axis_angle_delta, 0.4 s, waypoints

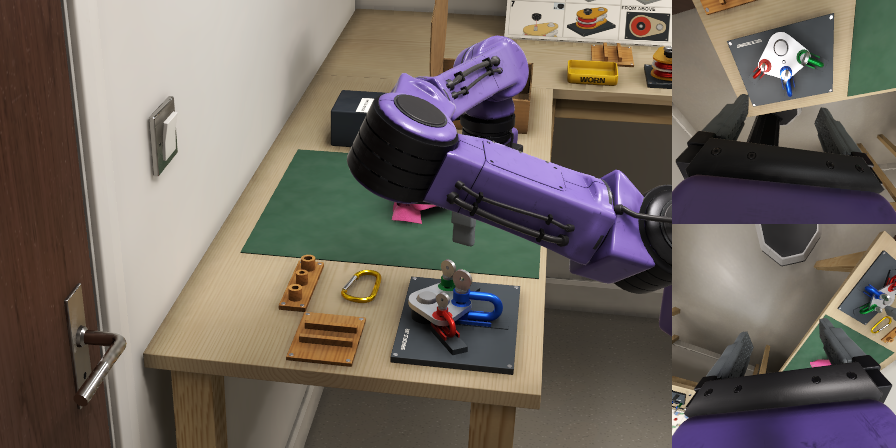R 345 -99 352, 0 0 -100, 0 100 0, 94. L 399 232 172, -1 0 -100, 49 -87 0, 94. Camera -700 1032 839, 79 -42 -45, -47 -88 0

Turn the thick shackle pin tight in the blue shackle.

done
